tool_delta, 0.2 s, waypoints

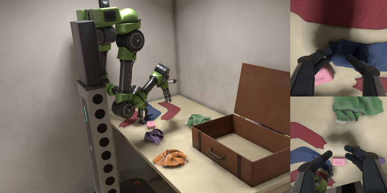R 90 624 1803, 16 98 8, 14 6 -99, 30, tips 0 -24 145, 12 23 146, -12 23 146. L -81 788 1894, 0 100 0, 45 0 89, 33, tips 0 26 146, 12 -25 146, -12 -25 147. Base. Camera 815, -3 31 95, 100 9 0

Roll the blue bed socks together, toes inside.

R500500500500500500501t500500500m500500500 L500500509500500500501t500500500i500500500m500500500 B500500500
